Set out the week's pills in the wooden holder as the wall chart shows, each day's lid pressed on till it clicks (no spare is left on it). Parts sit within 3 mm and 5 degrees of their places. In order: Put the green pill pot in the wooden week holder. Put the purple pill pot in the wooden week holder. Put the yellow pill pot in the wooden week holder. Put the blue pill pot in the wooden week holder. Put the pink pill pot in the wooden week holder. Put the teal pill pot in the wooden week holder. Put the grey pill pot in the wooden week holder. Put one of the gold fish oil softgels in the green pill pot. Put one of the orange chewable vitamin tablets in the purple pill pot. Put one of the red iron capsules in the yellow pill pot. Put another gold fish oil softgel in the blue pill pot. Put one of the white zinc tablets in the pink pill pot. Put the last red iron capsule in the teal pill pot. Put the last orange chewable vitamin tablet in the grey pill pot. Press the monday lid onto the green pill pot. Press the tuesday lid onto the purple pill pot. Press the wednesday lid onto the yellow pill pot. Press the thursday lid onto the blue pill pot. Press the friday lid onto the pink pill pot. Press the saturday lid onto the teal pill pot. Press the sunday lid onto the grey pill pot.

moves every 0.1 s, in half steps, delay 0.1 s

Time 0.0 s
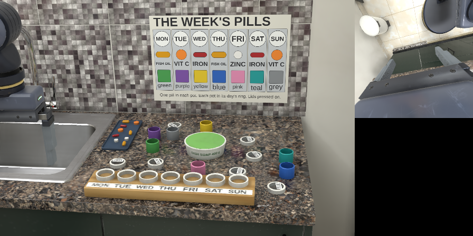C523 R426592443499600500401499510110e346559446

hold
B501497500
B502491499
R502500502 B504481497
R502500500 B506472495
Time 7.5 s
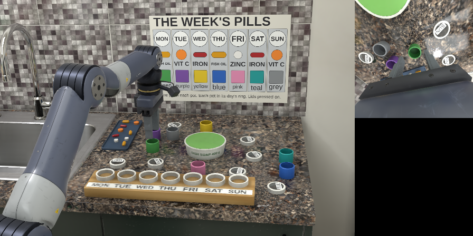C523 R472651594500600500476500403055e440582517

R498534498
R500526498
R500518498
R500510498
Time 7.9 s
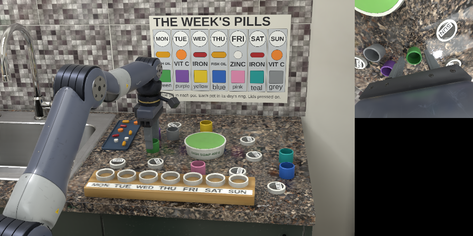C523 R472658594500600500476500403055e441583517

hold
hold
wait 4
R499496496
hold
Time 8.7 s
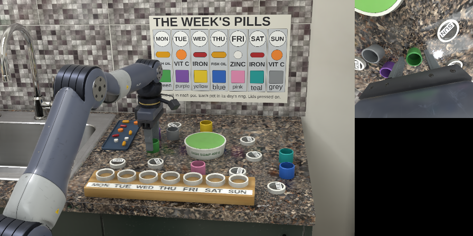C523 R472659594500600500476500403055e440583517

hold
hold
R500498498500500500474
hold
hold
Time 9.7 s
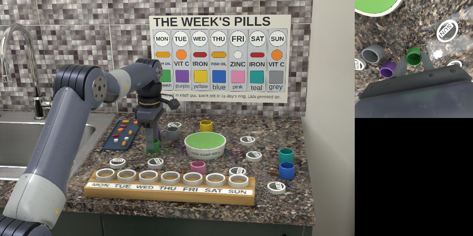C523 R472659594500600500476500403039e440583517

R494460489
R487446477
R476440458
R465440435
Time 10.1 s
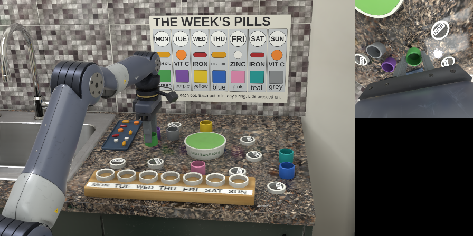C523 R470649590500600500476500403039e438576511

R458448421
R453458414
R452468412
R450476409
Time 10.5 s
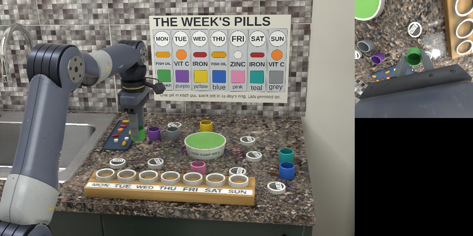C523 R462640575500600500476500403039e432565498

R449482407
R449490405
R453498414
R460504430
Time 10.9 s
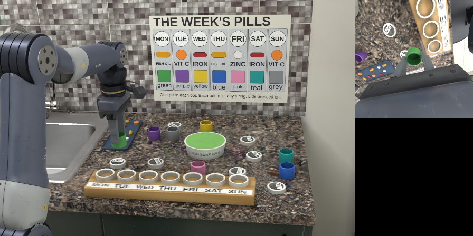C523 R451636555500600500476500403039e423555479

R471508447
R481512463
R489510477
R496504491
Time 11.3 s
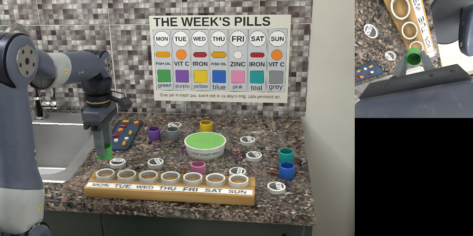C523 R444638543500600500476500403039e418553468

hold
hold
hold
hold
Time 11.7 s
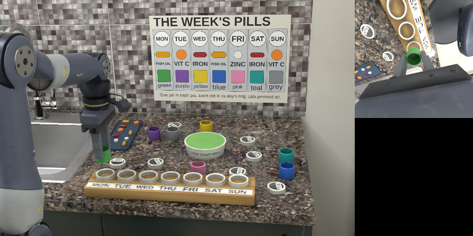C523 R443639542500600500476500403039e418552467

R502500500
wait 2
R500500500
hold
R500502500
R500512498
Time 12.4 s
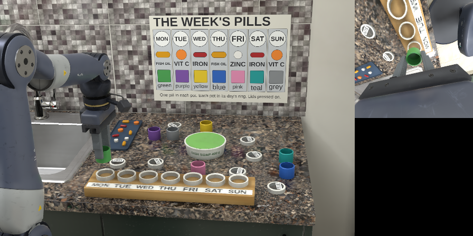C523 R443639542500600500476500403039e418552467

R501526496
R503536497
R503540497
R501538496
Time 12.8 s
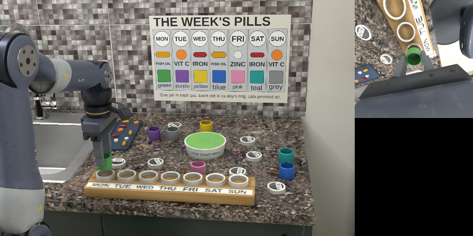C523 R444645542500600500476500403039e419553469

R500530498
R500522500
R500516500
hold
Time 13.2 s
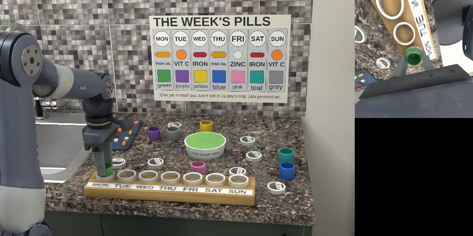C523 R444651542500600500476500403039e420553471

hold
R500506498500500500515
hold
hold
R500498500
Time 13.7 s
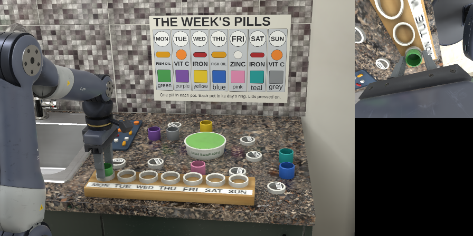C523 R444652541500600500476500403051e420553472

R500496500
R500484500
R502468500
R503448503500498498500
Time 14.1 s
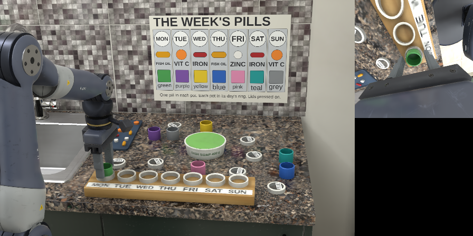C523 R444651542500600500476500403054e420553471

R505436513499494496500
R514436540499488494500
R526448569498484491500
R532468587498482489500
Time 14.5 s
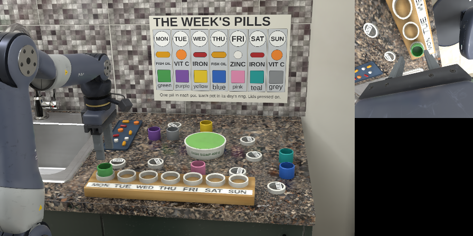C523 R445638546503600500480500402054e419553470

R534486596498480489500
R534498598499478487500
R534506598501478488500
R534512598501478488500
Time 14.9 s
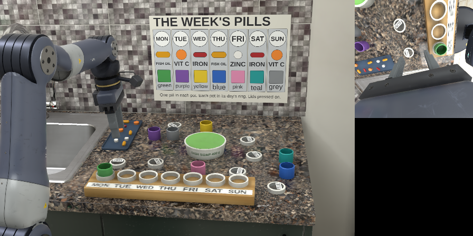C523 R452634566511599499495499400054e423559488

R536518596503478488500
R536524598503478486500
R534526596503480486500
R533528593505480489500
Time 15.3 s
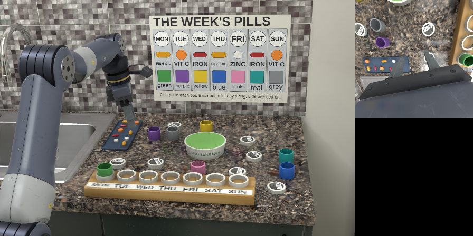C523 R460638588520598502512499401054e428569506

R533532591505480489500
R528532580504484491500
R521530564504488493500
R515522544503490495500
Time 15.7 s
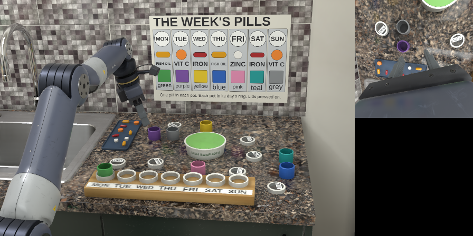C523 R467645608527596506525499403054e431585522

R510516527503494497500
R505508513
hold
hold
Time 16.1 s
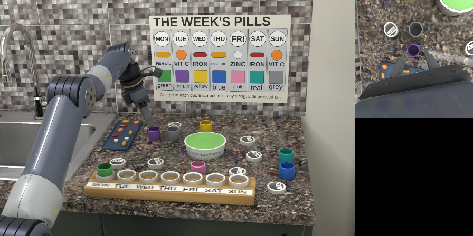C523 R469648615529595509530500405054e432593528

hold
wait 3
R499498496
hold
R500498498
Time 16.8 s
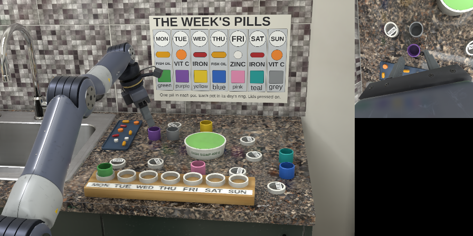C523 R469649615529595509530500405054e432593528

hold
R502502498
R506516499
R512534503
R514538503
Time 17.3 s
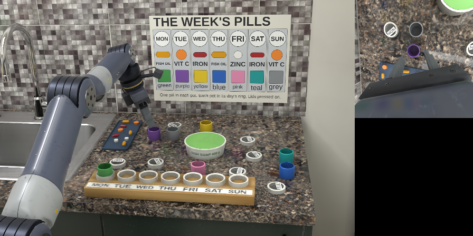C523 R470650615529595509530500405054e432593528

R512532503
R508520502
R504514499
R502508498
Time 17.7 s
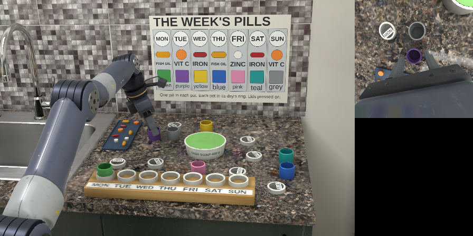C523 R472658616529595509530500405054e434596529

hold
hold
hold
R500498498500500500474
hold
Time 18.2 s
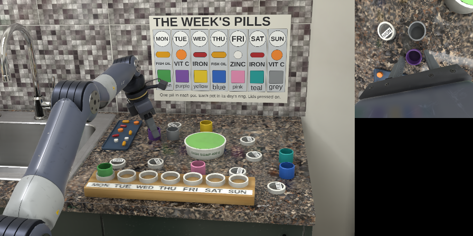C523 R472658616529595509530500405054e434596529

R500498498
hold
hold
hold
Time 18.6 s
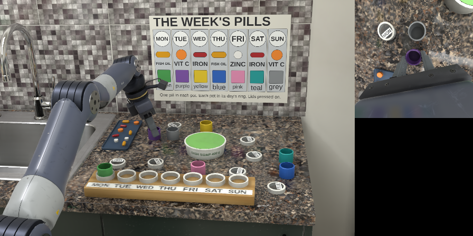C523 R472658616529595509530500405039e434596529

R501490496
R501476496
R499462487
R494454470
R491448449
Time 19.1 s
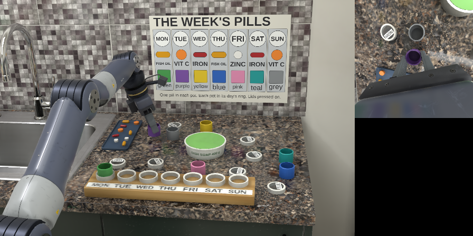C523 R472654615529595509530500405039e434594528

R487450428
R484458415
R482464406500502500500
R482472404
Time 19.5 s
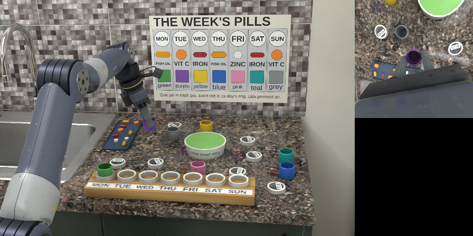C523 R469644601529595510530500405039e431577515

R482478404
R482482404
R482484404498502500500
R481488402
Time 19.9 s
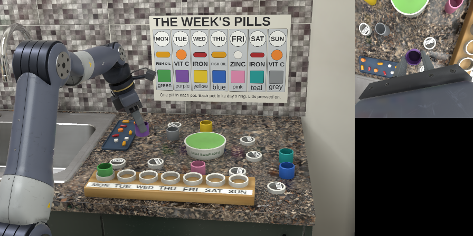C523 R465639580530595510529501404039e426563496

R481492402
R481496402
R483500402500502502500
R485504411
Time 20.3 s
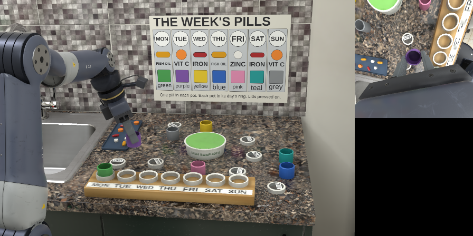C523 R461638559530595509529500404039e421555477

R486508423
R488510444498502500500
R492512461
R497508477
